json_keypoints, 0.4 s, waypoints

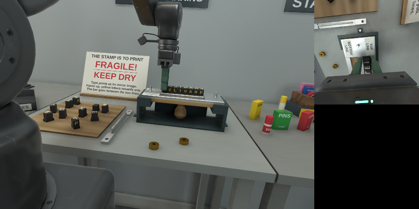R 576 -175 109, -1 0 -100, 100 -3 -1, 27. Base. Camera -85 -207 251, 95 8 -31, 10 -99 6
{"arm": {"points": [576.9, -175.1, 228.9, 552.5, -174.0, 109.0, 599.7, -175.6, 108.7]}, "base": [0.0, 0.0, 0.000]}

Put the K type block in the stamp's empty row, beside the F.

{"arm": {"points": [568.4, -149.6, 257.2, 544.2, -148.5, 137.3, 591.4, -150.3, 137.1]}}
